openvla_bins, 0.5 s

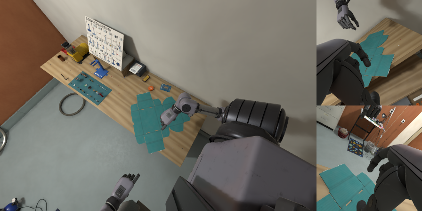R 55 128 755, -13 48 87, -76 51 -39, 38, tips 16 10 116, 24 82 117, 5 44 75, -11 40 66, -27 37 60. L -143 429 642, 12 20 97, -54 84 -11, 33, tips 16 -14 111, 24 -80 113, 5 -44 74, -11 -40 66, -27 -37 60. Base. Head -57 68. Camera 954, 0 -37 -93

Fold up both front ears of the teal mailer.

117 157 120 127 100 79 78 128 131 124 128 124 123 128 128 127 128 128 128 128 128 128 128 128 128 128 128 128 76 128 127 128 128 130 127 128 128 128 128 128 127 128 128 128 128 128 128 128 128
